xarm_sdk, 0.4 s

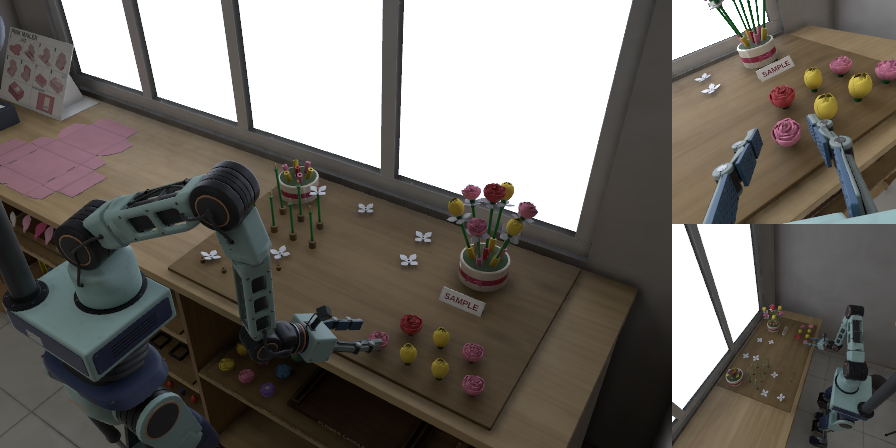R 344 -425 87, 81 -35 -47, -39 -92 1, 63. Base. Camera -507 -971 1152, 65 47 -60, 56 -83 -3
arm.set_servo_cartesian([343.8, -425.4, 87.0, 178.9, -62.1, -21.9])
arm.set_gripper_position(391)
base.move(0.0, 0.0, 0.0)

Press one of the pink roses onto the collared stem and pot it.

arm.set_servo_cartesian([353.6, -428.7, 76.3, 179.3, -62.0, -22.6])
base.move(-0.2, -0.2, 0.0)
